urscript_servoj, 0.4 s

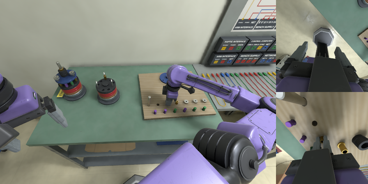R joints 130 105 45 126 -65 -112 13, 356 -420 36, 0 0 -100, 74 -67 0, 13. L joints 147 36 71 114 103 108 -145, 349 85 307, 0 0 -100, 0 -100 0, 94. Torso joints 678. Base. Head -34 49. Camera 115 -44 592, 55 -37 -75, -57 -83 0
servoj([2.2754, 1.8407, 0.7919, 2.2000, -1.1278, -1.9557, 0.2350]) # right
rq_move(220) # right
servoj([2.5704, 0.6216, 1.2333, 1.9919, 1.8029, 1.8805, -2.5237]) # left
rq_move(0) # left
set_torso([0.678])
set_base([0.000, 0.000, 0.0000])
set_head([-0.6004, 0.8484])

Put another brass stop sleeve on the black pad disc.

servoj([2.3029, 1.6643, 0.9139, 2.1797, -0.8884, -2.0553, 0.3987]) # right
rq_move(236) # right
servoj([2.5694, 0.6219, 1.2320, 1.9910, 1.8022, 1.8802, -2.5252]) # left
set_base([0.000, 0.000, -0.0003])
